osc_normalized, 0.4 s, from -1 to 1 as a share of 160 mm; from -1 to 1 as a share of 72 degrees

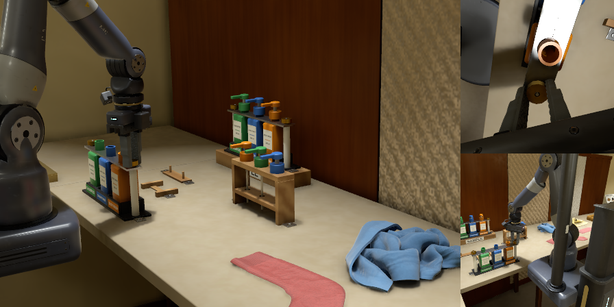R 362 134 137, 0 0 -100, 85 53 0, 25. Base. Camera -243 -1394 549, 48 85 -24, 87 -50 -3

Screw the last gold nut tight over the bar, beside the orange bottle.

[-0.004, 0.000, -0.002, -0.002, -0.006, -0.665, 1.00, 0.000, 0.000, 0.000]
